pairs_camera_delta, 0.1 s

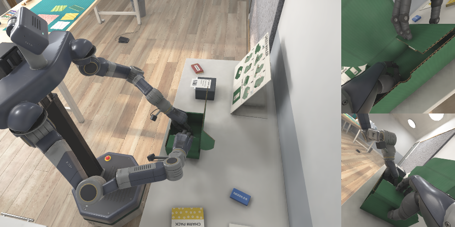R 51 143 1071, 18 25 95, 16 -96 22, 60, tips 15 4 125, 21 77 125, 4 80 125, -12 76 122, -28 78 109. L 55 88 1222, 16 69 71, -93 -14 34, 0, tips 32 -78 94, 29 -110 121, 5 -40 64, -10 -38 59, -22 -37 55. Base. Camera 973, -8 -67 -74

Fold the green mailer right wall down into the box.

R: position x=+1 y=+3 z=+1 rotation rx=-1.1 ry=-0.2 rz=+0.3 grip=-7 thumb thumb_x=+0 thumb_y=+4 thumb_z=+0 index index_x=+0 index_y=-3 index_z=+0 middle middle_x=+0 middle_y=-2 middle_z=+0 ring ring_x=+0 ring_y=-2 ring_z=+0 little little_x=+0 little_y=-2 little_z=+0 | L: position x=-2 y=+11 z=+13 rotation rx=+2.4 ry=-2.8 rz=+2.8 thumb thumb_x=+0 thumb_y=+0 thumb_z=+0 index index_x=+1 index_y=+13 index_z=+4 middle middle_x=+0 middle_y=+0 middle_z=+0 ring ring_x=+0 ring_y=+1 ring_z=+0 little little_x=+0 little_y=+0 little_z=+1 | base forward=+0 left=+0 turn_left=+0.0
